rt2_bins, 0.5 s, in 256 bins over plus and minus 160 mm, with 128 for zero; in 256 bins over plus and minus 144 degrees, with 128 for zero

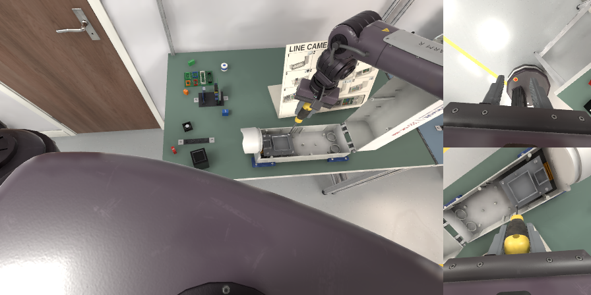R 563 -113 1048, 0 0 -100, 1 100 0, 31. L 108 539 1054, -1 0 -100, 87 -50 0, 44. Base. Head 20 66. Camera 110 23 1601, 38 14 -91, 34 -94 0

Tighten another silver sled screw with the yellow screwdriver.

0 128 128 134 128 128 136 255 128 128 128 128 128 128 154 128 128 128 128 128
